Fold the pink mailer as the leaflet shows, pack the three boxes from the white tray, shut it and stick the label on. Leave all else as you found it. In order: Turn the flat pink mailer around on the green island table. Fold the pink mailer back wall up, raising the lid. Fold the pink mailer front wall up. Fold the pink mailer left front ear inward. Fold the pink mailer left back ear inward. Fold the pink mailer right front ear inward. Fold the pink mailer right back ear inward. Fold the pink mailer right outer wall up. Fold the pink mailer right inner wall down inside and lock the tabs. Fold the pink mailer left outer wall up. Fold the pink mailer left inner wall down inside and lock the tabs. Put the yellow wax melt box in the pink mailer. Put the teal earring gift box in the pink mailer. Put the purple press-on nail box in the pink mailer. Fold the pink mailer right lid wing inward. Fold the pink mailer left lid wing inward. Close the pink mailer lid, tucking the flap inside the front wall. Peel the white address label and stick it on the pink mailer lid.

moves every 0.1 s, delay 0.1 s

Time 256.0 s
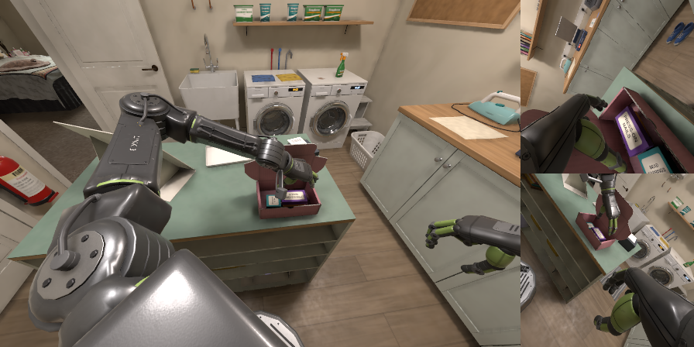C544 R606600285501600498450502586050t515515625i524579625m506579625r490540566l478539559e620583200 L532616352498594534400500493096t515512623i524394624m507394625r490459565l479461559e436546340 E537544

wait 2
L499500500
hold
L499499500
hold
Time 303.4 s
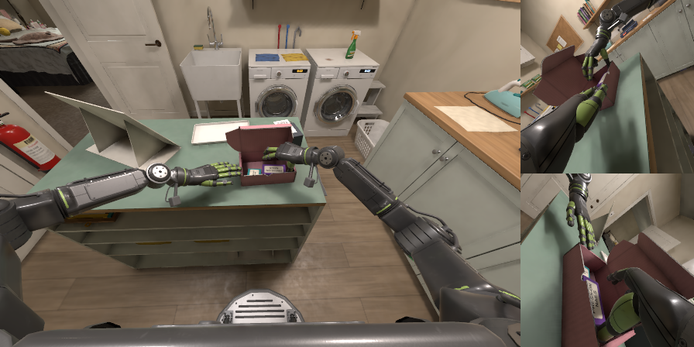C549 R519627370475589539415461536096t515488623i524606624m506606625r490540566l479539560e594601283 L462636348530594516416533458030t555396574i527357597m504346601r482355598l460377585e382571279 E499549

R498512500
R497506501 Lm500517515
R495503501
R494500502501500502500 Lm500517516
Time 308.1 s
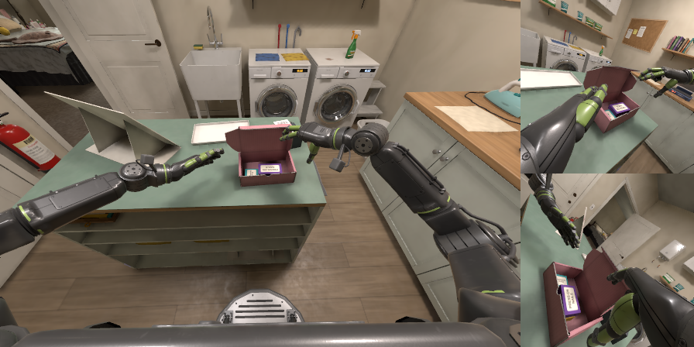C549 R532598360474589538427457552096t515487623i524606624m506606625r490540566l479539560e608592278 L465609341589543483478505402030t555396574i527357597m505347602r482355598l460377585e375574265 E499549

L501490495489492490500e498506491
L501490495489492490500
L502491495489492489500
L502490496489491489500e498503492
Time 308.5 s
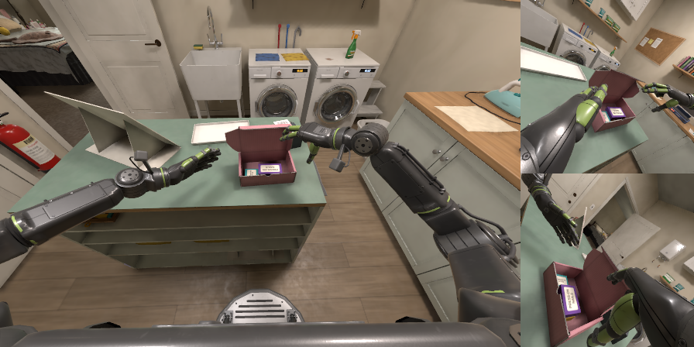C549 R532598361474589538427457552096t515487623i524606624m506606625r490540566l479539560e608592278 L465605339596526488490491401030t555396574i527357597m505347602r482355598l460377585e374575261 E499549

L501490497489492490500e498504492
L499489504491493491500e500504497
L496489514493495493500e503504504
L493489528495497496500e508506514
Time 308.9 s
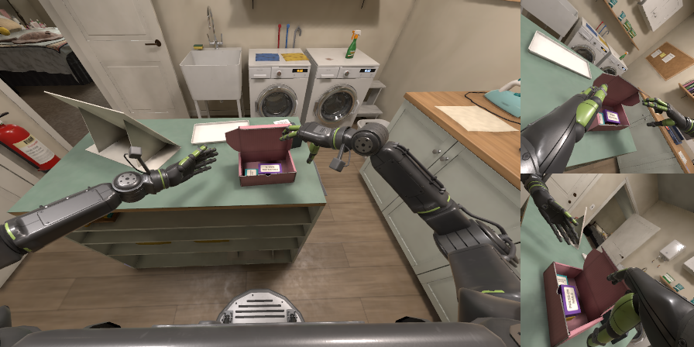C549 R532598361474589538427457552096t515487623i524606624m506606625r490540566l479539560e608592278 L464600344599513495498478402030t555396574i527357597m505347602r482355598l460377585e374577259 E499549

L492489539498499498500e512506524
L497491545
L503494545
L512496536
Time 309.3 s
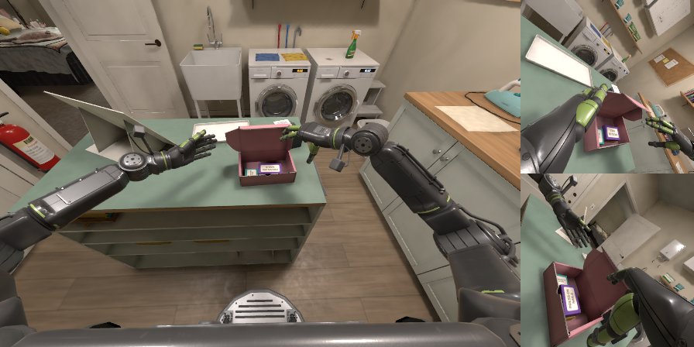C549 R532598360474589538427457553096t515487623i524606624m506606625r490540566l479539560e608592277 L464597363599512495498477403030t555396574i527357597m505347602r482355598l460377585e381580271 E499549

L518498525500499500500
L518498514
L513499505
L507499500
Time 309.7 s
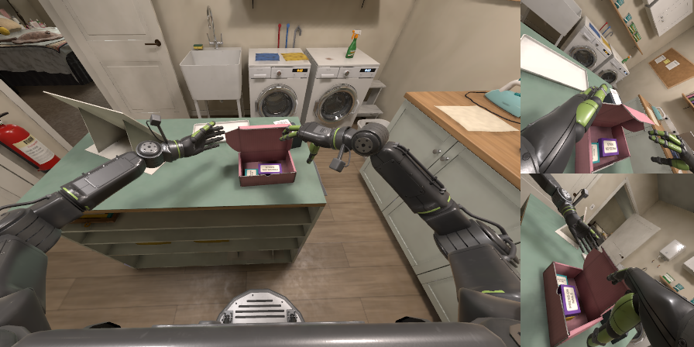C549 R532598360474589538427457552096t515487623i524606624m506606625r490540566l479539560e608592277 L470597369599512495498477403030t555396574i527357597m505347602r482355598l460377585e387581279 E499549

hold
hold
hold
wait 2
L501498497
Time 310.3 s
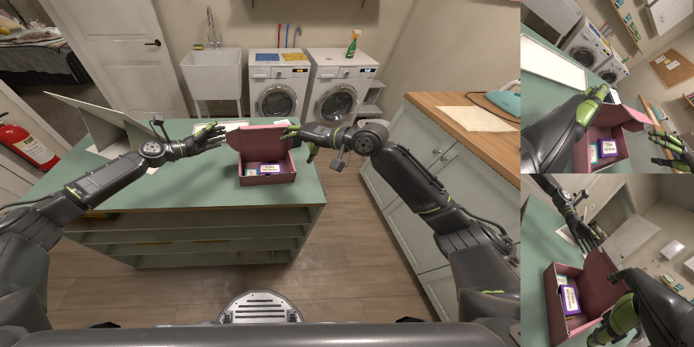C549 R532598360474589538427457553096t515487623i524606624m506606625r490540566l479539560e608592277 L471597369599512496498477403030t555396574i527357597m505347602r482355598l460377585e387581279 E499549

R499499498
hold
R500499499
hold
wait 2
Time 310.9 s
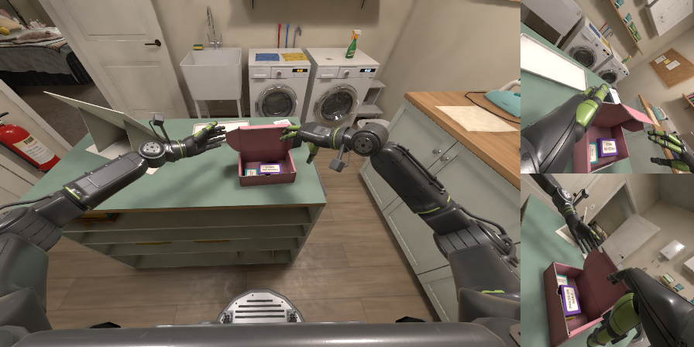C549 R532598360474589538427457552096t515487623i524606624m506606625r490540566l479539560e608592277 L471596368599512496498477403030t555396574i527357597m505347602r482355598l460377585e387580279 E499549

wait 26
R500494499
R500489499
R500482499
R500478498
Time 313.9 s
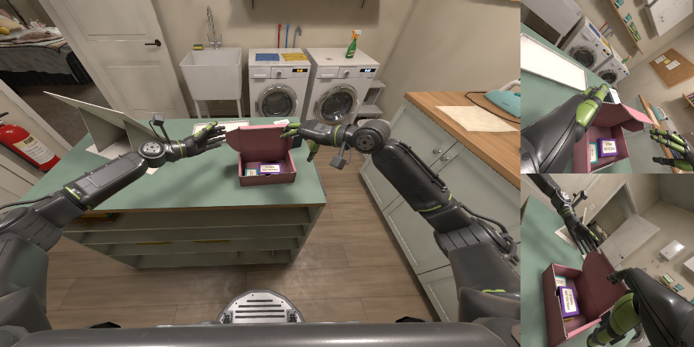C549 R532594360474589538427457552096t515487623i524606624m506606625r490540566l479539560e608590279 L471596368599512496498477403030t555396574i527357597m505347602r482355598l460377585e387580279 E499549

R500480498
R500486499
R500492499
hold
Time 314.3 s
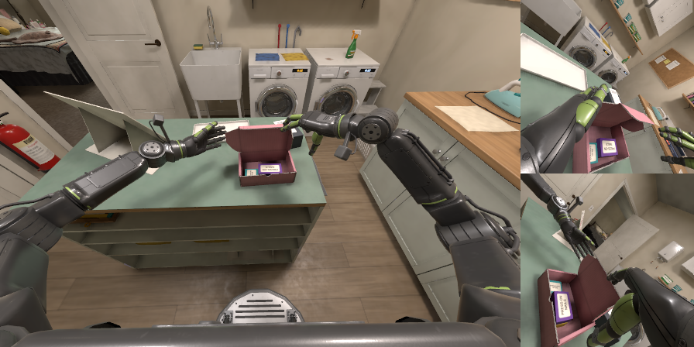C549 R532588360474589538427457553096t515487623i524606624m506606625r490540566l479539560e608588281 L471596368599512496498477403030t555396574i527357597m505347602r482355598l460377585e387580279 E499549

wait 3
Rt506503501i500503499m500501500
Rt536526501i501511495m500509499r500499507l500500502
Rt557557488i502526484m499523495r498512537l499501517
Rt552583468i503531477m499539483r493555554l491526541
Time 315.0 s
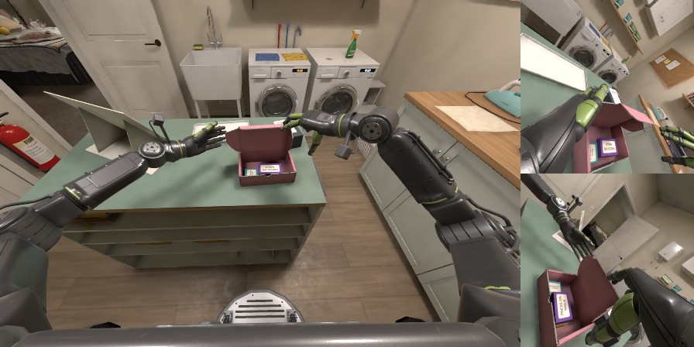C549 R532588360474589538427457553092t549509624i524617619m506616624r490538577l479538564e608588281 L471596368599512496498477403030t555396574i527357597m505347602r482355598l460377585e387580279 E499549

Rt514590453i502524481m498536479r493599528l481569534
Rt486566461r495590499l481581507
Rt476536480i500506493m499509491
Ri500503497l497520488
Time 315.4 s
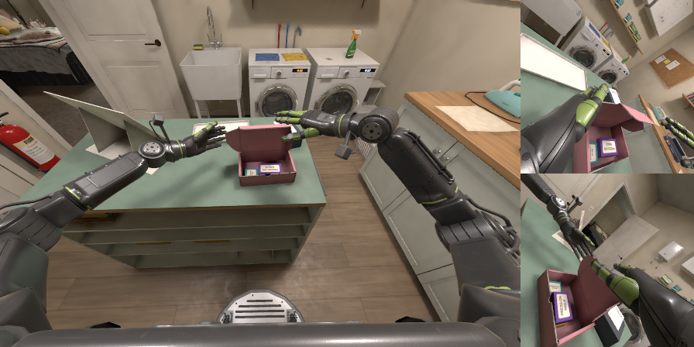C549 R532588360474589538427457553030t563600576i526638603m504652604r483637605l460616592e608588281 L471596368599512496498477403030t555396574i527357597m505347602r482355598l460377585e387580279 E499549

Rt493504498i500505494r499508492l501506495
R500500499500502501500m500501499l501503497
R499503500501504502500
R498507501502507503500i501503496
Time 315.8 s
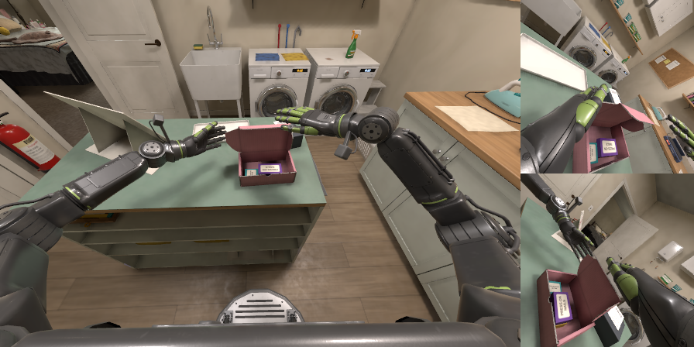C549 R532588360474589539429455554028t556604574i526640601m504653602r482645598l461622586e608589280 L471596368599512496498477403030t555396574i527357597m505347602r482355598l460377585e387580279 E499549

R497510502502510505500
R496512502503512507500
R495514503503514507500
R491514505503514506500i500503496
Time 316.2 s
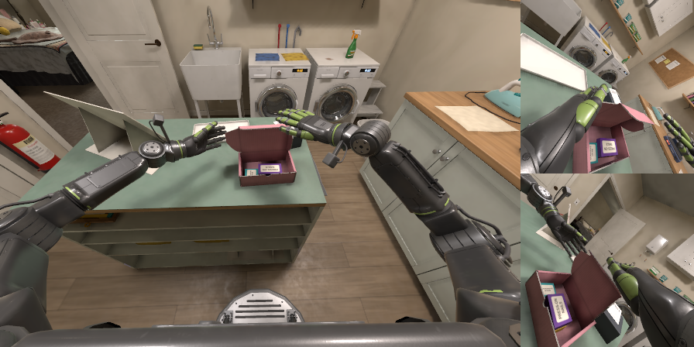C549 R530593362474585546441448562028t556604574i527640601m504654602r482645597l461623585e605597276 L471596368599512496498477403030t555396574i527357597m505347602r482355598l460377585e387580279 E499549

R487511508503513506500
R478508513502511504500
R469506520501509502500
R463504524500508501500
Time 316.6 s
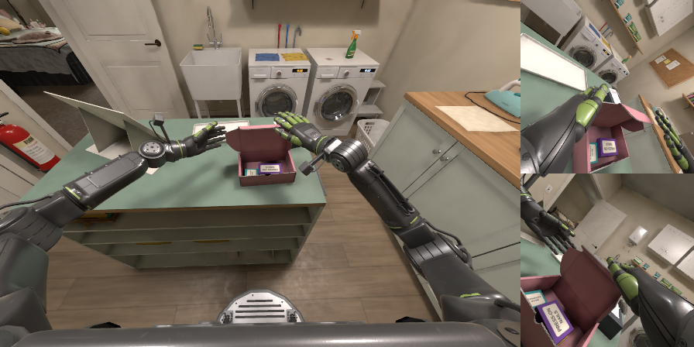C549 R521598369477582553459442571028t556604574i526640601m504654602r482645597l461623585e590607279 L471596368599512496498477403030t555396574i527357597m505347602r482355598l460377585e387580279 E499549

R461504524500507501500
R466506519501505500500
R476511513501504500500
R487515507
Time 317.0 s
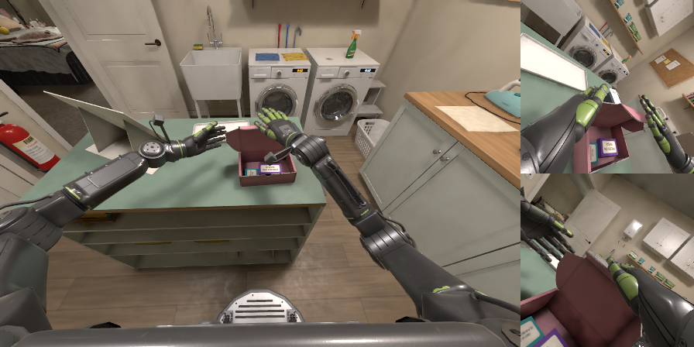C549 R508601377480581555465442574028t556604574i526640601m504654602r482645597l461623585e573610285 L471597368599512496498477403030t555396574i527357597m505347602r482355598l460377585e387580279 E499549

R495519501500501500500t499500501
R500519497
R501517496t499500501
R501515495
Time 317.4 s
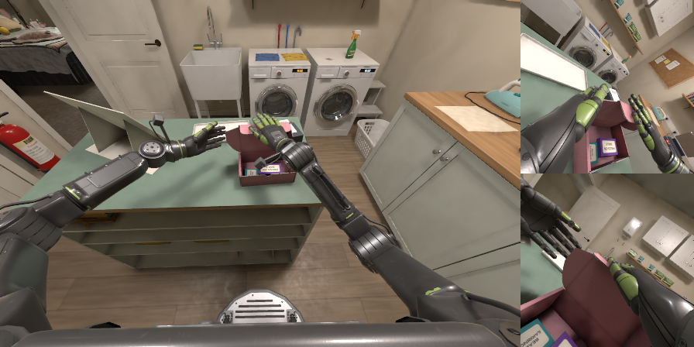C549 R505608378481581555467442574028t555604574i526642600m504654602r482645597l461623585e570613282 L471596368599512496498477403030t555396574i527357597m505347602r482355598l460377585e387580279 E499549

R502516494i501501498
R503515494t501499501i501496504
R503515496t502499501i502496504e504502496 L501499500
R502514498i502496504l499499501e503500499
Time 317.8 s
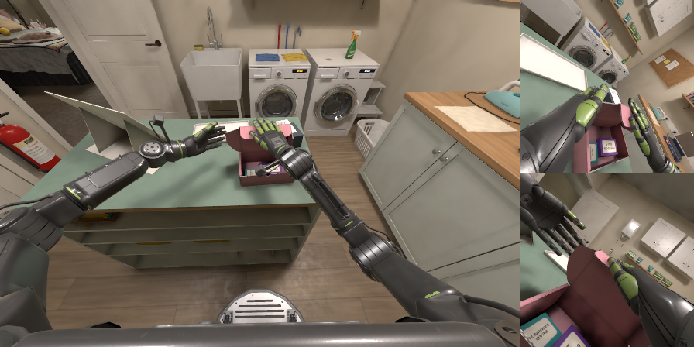C549 R505611377479579558468439572030t554605574i526646594m504654602r482645597l461624584e571615280 L471596369599512496498477403030t555396574i527357597m505347602r482355598l460377585e387581280 E499549

Rt502499501i502495504e501500500
R502513500i502495505
Rt503498501i502494505
Rl499498502
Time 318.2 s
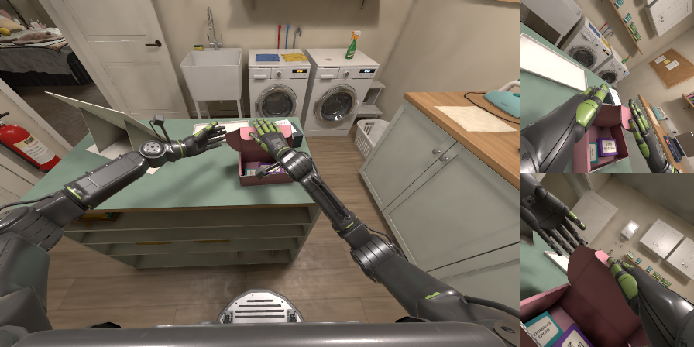C549 R505611377479579558468438572031t555605574i526647593m504654602r482645597l460624584e571616280 L471596369599512496498477403030t555396574i527357597m505347602r482355598l460377585e387581280 E499549

Ri503495504 L502499497
Ri503496502r500499501l499498503 L504499493
Ri502496503l499496505 L506500487
Rm500499501r500498502 L508500480
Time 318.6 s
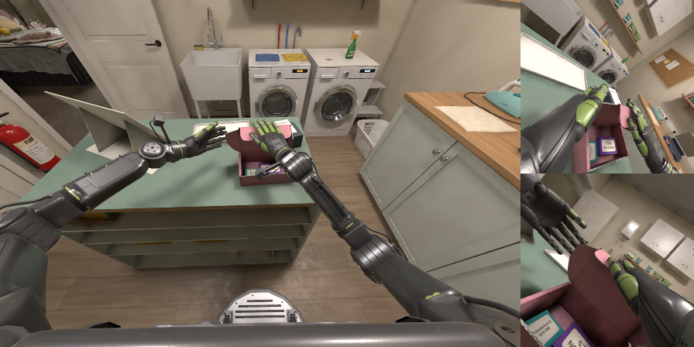C549 R506611376480579558467439572029t555604574i527643595m504654601r482646596l460626581e571616280 L472596366599512496499477403030t555396574i527357597m505347602r482355598l460377585e386580279 E499549

Rt503498502i502497503 L510499476500500501500
Ri502497504r500498502l499495506 L510499474r500499499
Rm500499501r500498502l499495506 L514499476r500499499
Rr500498502l500494507 L520499479
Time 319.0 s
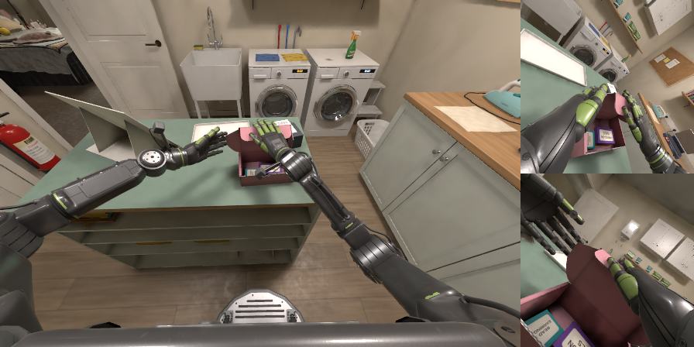C549 R506611377481579558467439572029t555604574i527643595m504653602r482645597l460625582e571616280 L475597357599513497500477403030t555396574i527356596m505347601r482352595l460377585e382577275 E499549

Ri502497504r500498503 L525499484m500500501r500502502
Ri502497505m500499501l500493508 L529498491i500501502r501502502
Rt503498501m500500501 L530498500
Ri501496505m500501500r500500501 L530498507m500502503r501502502
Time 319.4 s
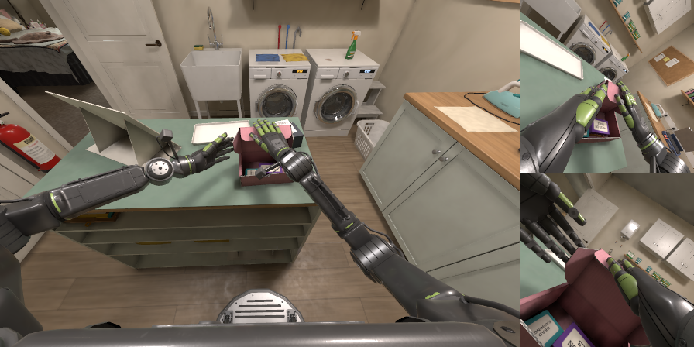C549 R506611377481579558467439572029t556604575i527643596m504653603r482644598l460624584e572616280 L485597351599513497500477403031t555396574i526356596m504344600r482354596l460377585e384570280 E499549

Ri501496505l500493507 L526499514i501500501m501503503
Ri501496505m500499501r501500500 L521499519r500501501
Ri501496505m500497503 L515499519i500502502m501503503
Rt502499501i501497504 L511498515i501501500
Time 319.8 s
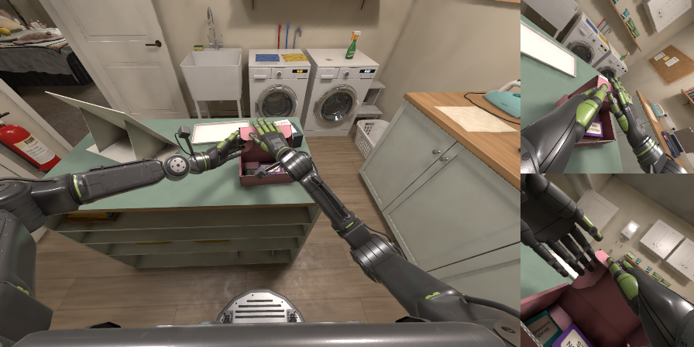C549 R506611377480579558467439572030t556604574i527644597m504654602r482645598l460622585e572615280 L493597357599513497500477403029t555396574i525356597m504348603r483356598l460377585e390569288 E499549

Rm500500499 L507497509i502503503
Ri501496505l500495506 Li503498497m502498497
Li503497496m502497497
Ri502496505l501495506 L506496502i504496494
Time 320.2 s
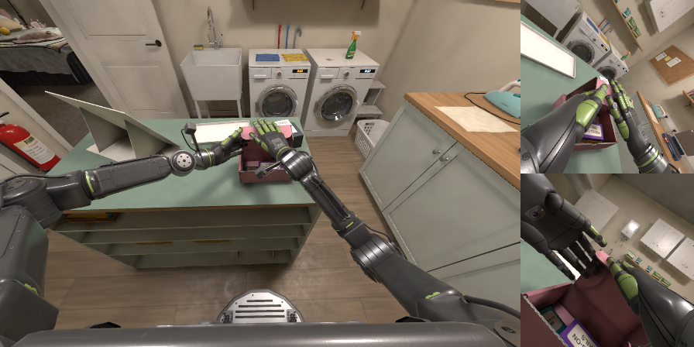C549 R506611377480579558467439572030t556604574i526645596m504653602r483645598l459623585e572615280 L494597360599512497500476403027t555396574i525359601m503350605r483355597l460377585e391569289 E499549

Ri502496504r500500499l501495506 Li504497495
Ri502497504l502494506 Li504498495m503496495
Rl502494507 Li505498495
Ri502496505l502493507 Li505499495m502496495
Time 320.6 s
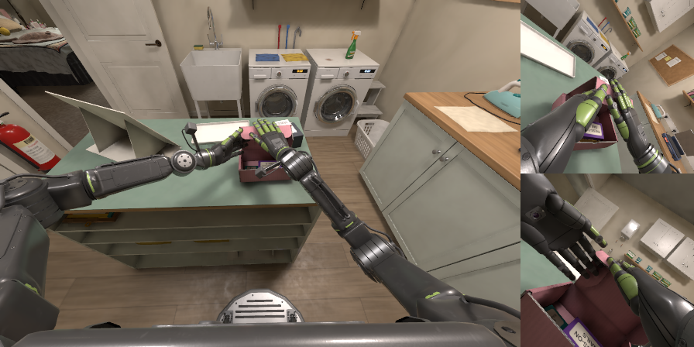C549 R506611377481579558467439572030t556604574i527645595m504653602r483644597l459623585e572615280 L495597360599512497500476403029t555396574i526357597m504347603r483355597l460377585e392570289 E499549

Rl501495506 Li504498496
Rt501499501i502494506l501494506 L502495502502501500500i503499498m503498498
Rt500499501i501494506l501495505
Rl501496505 L501496500502501500500i502499500
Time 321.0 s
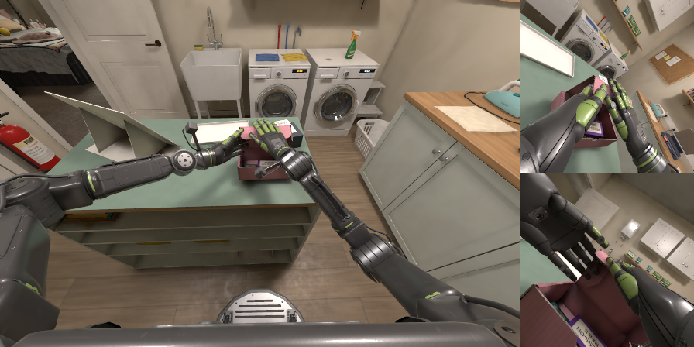C549 R506611377481579558467439572030t557603574i527644596m504653602r483645597l460623586e571615280 L495597360599512496499475403031t555396574i527356594m503345600r483355597l460377585e392570289 E499549

R501510499t499499501i501495505l501495505 L502496498502502500500m504499499
R501508500 L500497494502503500500i502500501m503500500
R501508501l502494506 L498498489502503501500m503500500
R501507502t503498502 L492499485502503501500i502502503m501501501
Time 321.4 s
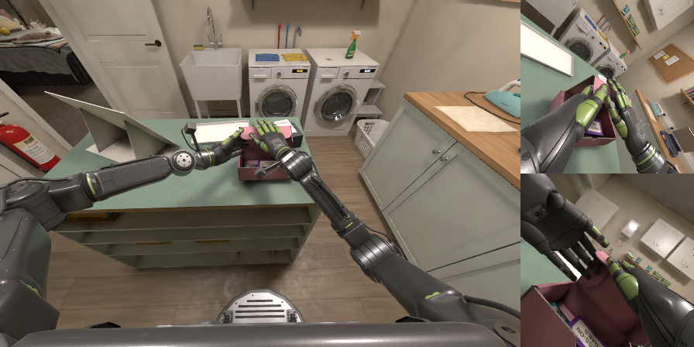C549 R506611377481579558467439572030t557603574i527643598m504653602r483645597l460621586e571615280 L494597357599512494497476403032t555396574i527355593m506345600r483355597l460377585e390572287 E499549

R501506502l501496504 L484498484m501500500e486505482
R501506501i501496504 L476498482i502502503
R500506501t498500502l500497503 L469497481i500501502m499500500
Ri500496504 L465497479i498500501m498501501
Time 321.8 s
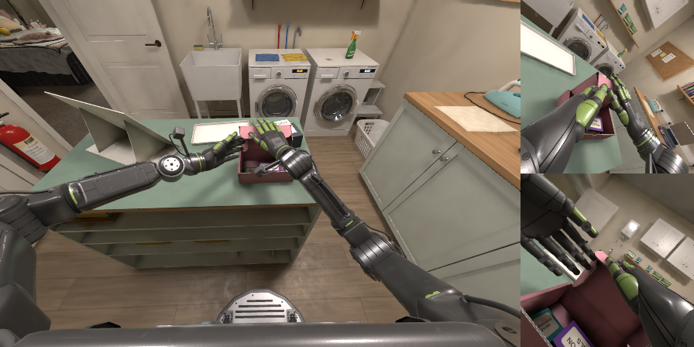C549 R506610377480579558467439573030t558602575i528642598m504653602r483645597l461621587e571615281 L486597350599513492495477403031t555396574i529357596m507345600r483355597l460377585e382574277 E499549

Rt496501501i500497503 L464495478
Ri500498503 L470495481
L479497487
Rt497501500i501497504l501498503 L489498493
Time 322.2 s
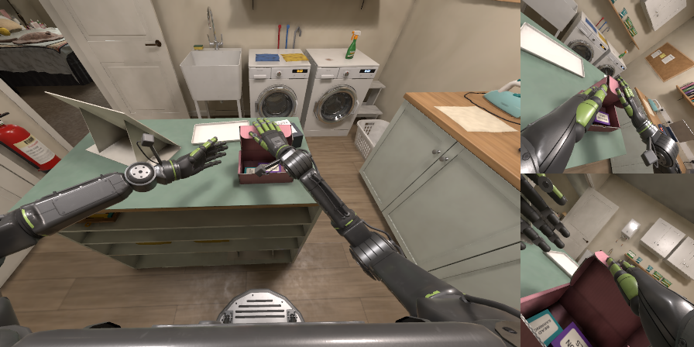C549 R506610378480580557467440573030t556603575i526643597m504653602r483645597l460621586e571615281 L472595342599513492495477403030t555396574i527356597m505346602r483355597l460377585e375575263 E499549

Ri501497504
Ri501497503l502498502
Ri501496504l502498502
Ri501493507
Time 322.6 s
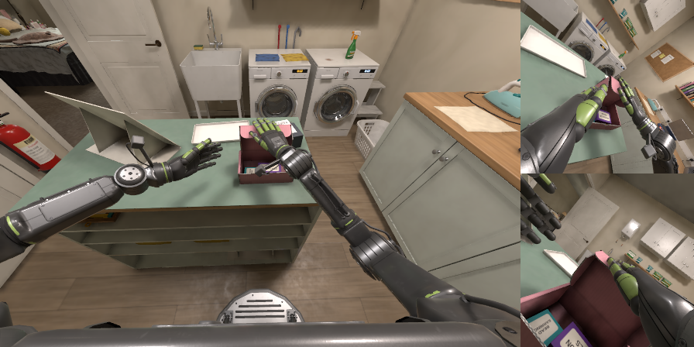C549 R505610378480579557467439573030t555604575i527645596m504653602r483645597l460621586e571615281 L470595341599512492495477403030t555396574i527356597m505346602r483355597l460377585e374575262 E499549

Ri501495505
Rt499500500i501492508l501499502
Ri501496504 L501500500
Ri501492507l501500501
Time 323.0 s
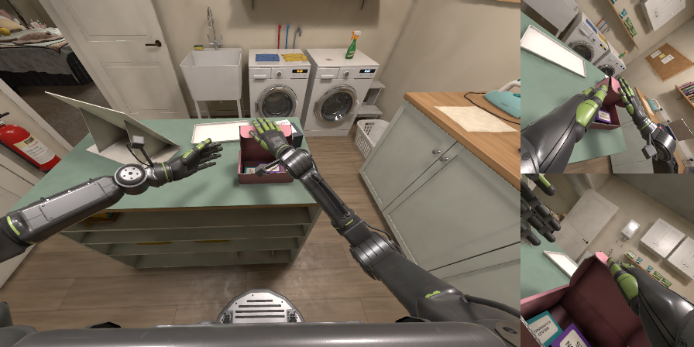C549 R505610378479579558468439572029t554604575i526643597m504653602r483645597l461622587e571615281 L470595341599512492495477403030t555396574i527356597m505346602r483355597l460377585e375575262 E499549

Rt501500500i502496503
Ri501492506
Ri502496501l500499501
Ri501497500l500499501 L501500500500500501500
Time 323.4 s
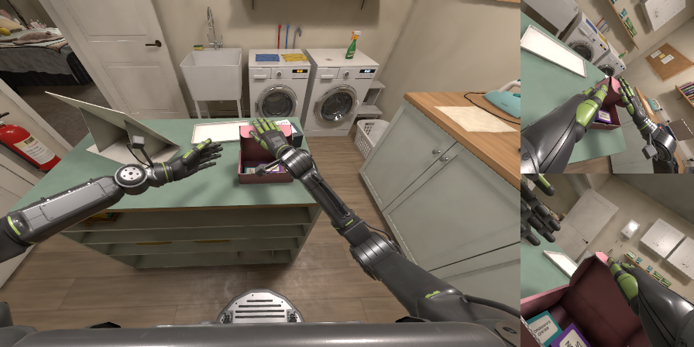C549 R506610378480579557467439573027t555604574i527641598m504653602r483645597l461624584e571615281 L470595341599512492495477403030t555396574i527356597m505346602r483355597l460377585e375575262 E499549

R501506496495501499500i502500499 L501500499501501503500
R501504492493501499500i501502497l500498501 L501499498501502506500
R501502486490501499500i501503497l500497502 L500499497502503510500
R502500481487501499500t501499500i500500501l499498501 L499500495503505513500
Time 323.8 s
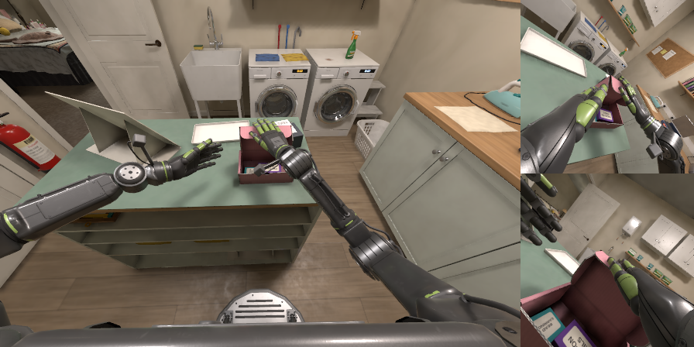C549 R506610373483584551468446578029t555604574i528643595m504653602r483645597l461624584e571614281 L469596340597524489494479402030t555396574i527356597m505346602r483355597l460377585e374571263 E499549

R502499478485501499500i499501501l500497503 L499501494504505515500e497480504
R503500477484499499500i499500502l499498501 L499501494504505516500e498479505
R504500477483497500500i499500501l500497501 L499501494504506516500e499481505
R504502477482497500500l499499500 L499502494504506516500
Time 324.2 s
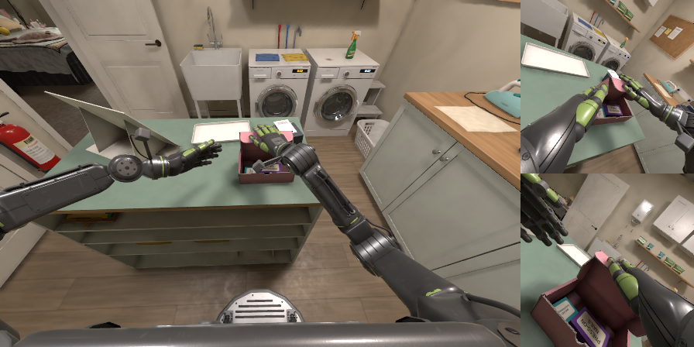C549 R506609364483592535467461586030t555604574i527644596m504653602r483645597l460623585e572612283 L468598338589543484491483402030t555396574i527356597m505346602r483355597l460377585e373562265 E499549

R504503477482496500500l499499499 L500502493504505516500
R505503476482496500500 L500501493504505516500
R505504478482496501500l500500499 L500501493504505516500
R504505480482496501500l500501498 L500502493504506516500
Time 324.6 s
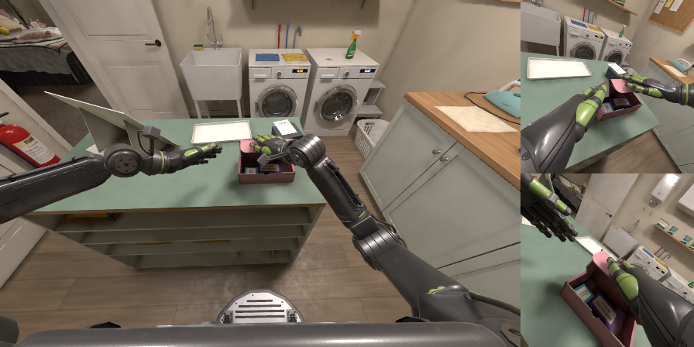C549 R507611353480598508462485591031t556604574i527645595m504653602r483645597l460622584e573610285 L467600335572567481486486402030t555396574i527356597m505346602r483355597l460377585e373558267 E499549

R504505482483496500500i499497504l500502497 L500502493504506516500
R504505485485497500500l500500501 L500502493504505516500
R503503489488497500500l500501501 L501502493504505516500
R503502492492498500500i499497504 L501502493504506516500
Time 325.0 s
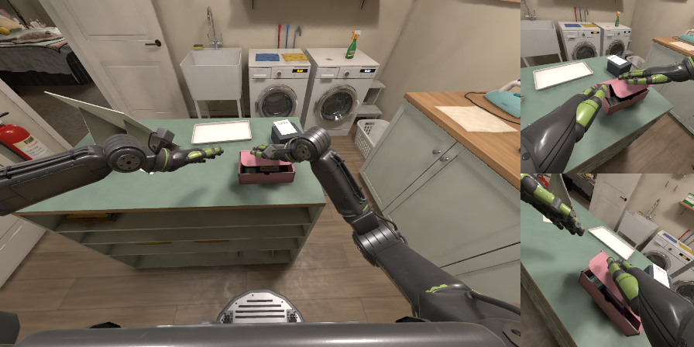C549 R508612347480597489458501591030t556604574i527644596m504653602r483645597l460624583e573609287 L465602332552583480481489402030t555396574i527356597m505346602r483355597l460377585e375555269 E499549

Ri499497503l501499502 L501502492503506516500
L501502492504505517500
R501499498i499497503 L501503492504505517500e507491513
Ri500498502e500497500 L501503492504506516500e508490513
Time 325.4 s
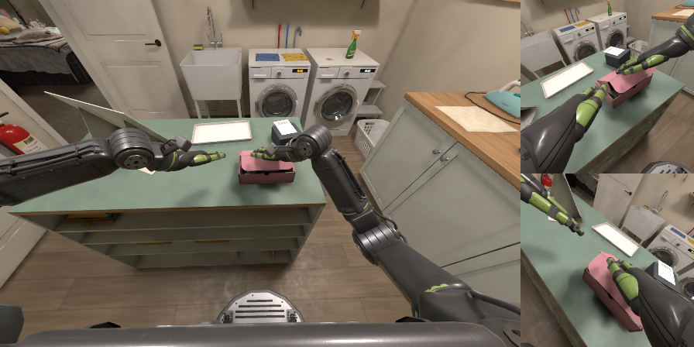C549 R508613346480597487458503591030t556604574i526643597m504653601r483645597l460623585e573609287 L464604329532593482477489403030t555396574i527356597m505346602r482355597l460377585e377553274 E499549

Ri500498502 L500503493504506516500
R501500499499500500500 L500504492504505516500
L501502493504505515500
L501503494503505514500
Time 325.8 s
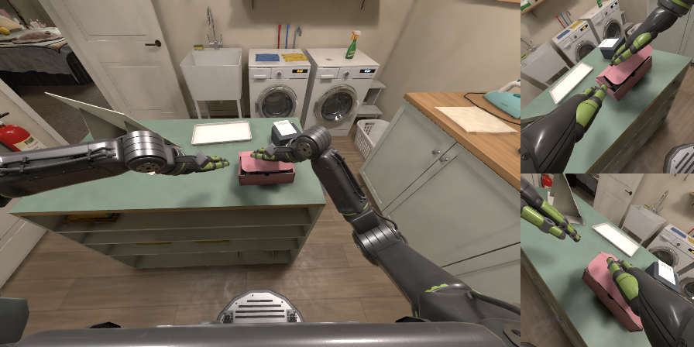C549 R508613346480597487458504591029t556604574i527643597m504653602r483645597l461623585e573609287 L463607327505599487471489405030t555396574i527356597m505346602r482355597l460377585e381550280 E499549

L501502495502503511500
L501501496502502507500
hold
Ri499499502
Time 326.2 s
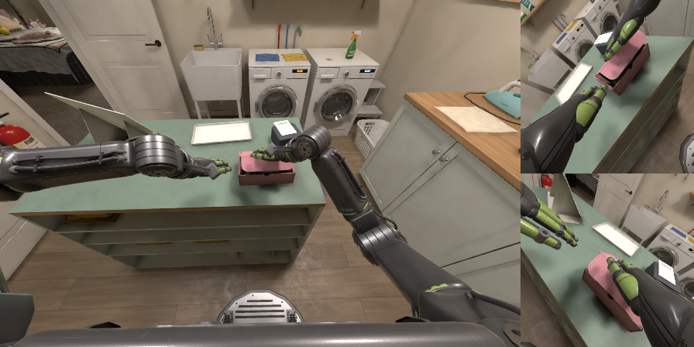C549 R508613346480597487458503591029t556604574i527643597m504653602r483645597l461623585e572609287 L462607326496599489470488405030t555396574i527356597m505346602r482355597l460377585e384549283 E499549

hold
R501500499i499499501
R502500500i499500500
R503501503498499500500
R505503508496497501500i499499501
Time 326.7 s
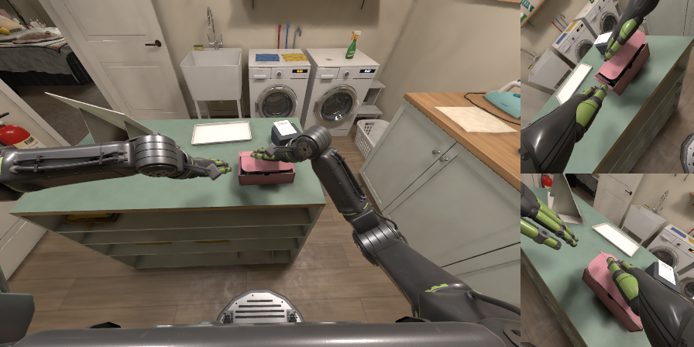C549 R509613346480597487457504590030t556604574i527644597m504653601r483645597l461623585e573609287 L462607326496599489470488405030t555396574i527356597m505346602r482355597l460377585e384549283 E499549

R508506514493495503500
R510509519493495503500i500499501m500500501r500499502l499500500 L501499499
R511511522495495503500i500499501r499499502
R510513521497495503500 L503499499
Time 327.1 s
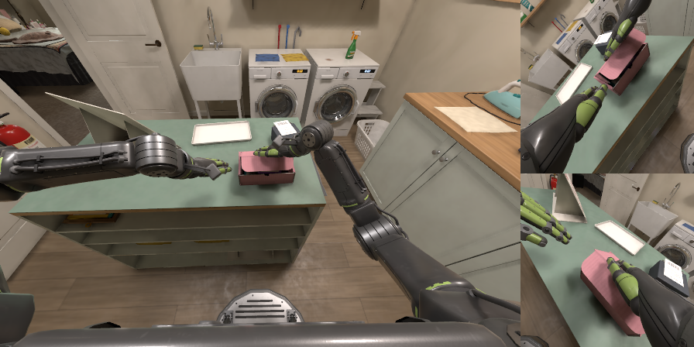C549 R512616353477595477451509587030t556604574i526643597m504654601r483645597l460623585e573605290 L462607326496599489470488405030t555396574i527356597m505346602r482355597l460377585e384549283 E499549

R509515520498496503500r499499501 L509498498
R508516519498497502500 L519497498
R506517518498498501500m499500500 L533496498e526493526
R504517516497499500500 L543495497499500500500
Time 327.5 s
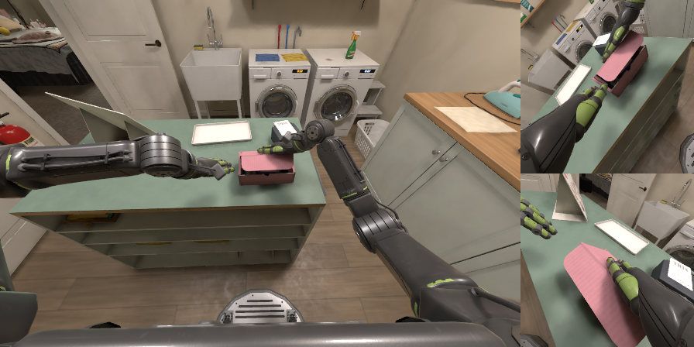C549 R515622362475593474445509583031t556604574i527644597m505654601r483646596l460623585e571603293 L468607325496599489470489405030t555396574i527356597m505346602r482355597l460377585e390548290 E499549

R503518513496500500500t503499500r499498502l500500501 L549494497
R503518511495500499500m499499501 L551494497500499500500
R502518510495500498500r499498502 L550495496
R501517509496500498500i497496504m500498502r500500501l500499500 L545495497
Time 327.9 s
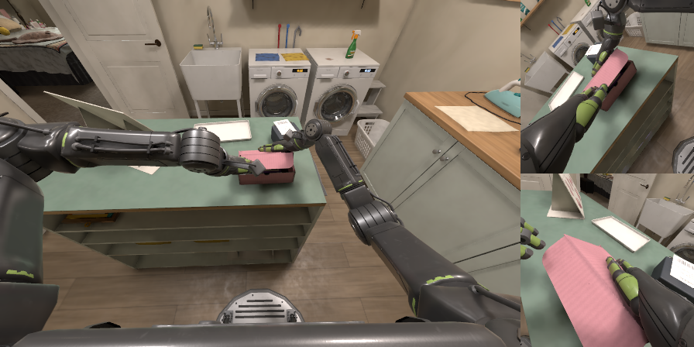C549 R516628370473592470444511582033t559603574i529646593m504654601r482644598l460624584e568599297 L491604324496599488471488405030t555396574i527356597m505346602r482355597l460377585e409546303 E499549

R501515506496500498500t497501501i497496505r500501499l500499500 L533496497e532495514
R500511502r501501499 L521497498
Ri498496505l500500501 L510498499
Rt493502502l500500501
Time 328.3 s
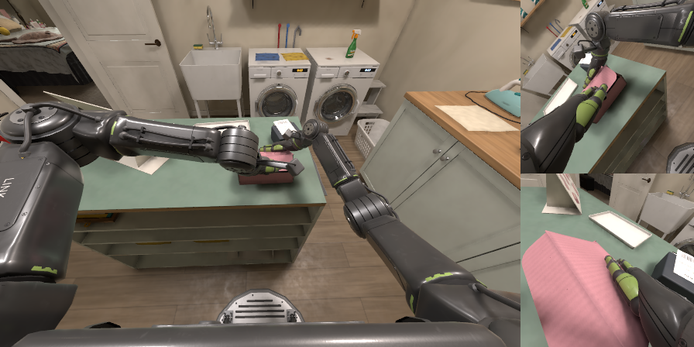C549 R516630372473591468444512582032t561602573i527645594m504653602r482645598l460623585e565597298 L501602323496599488471488405030t555396574i527356597m505346602r482355597l460377585e419544307 E499549

R500505497t492502503i498495506
Rt490502503i499495506l500499500
hold
Rt494501502
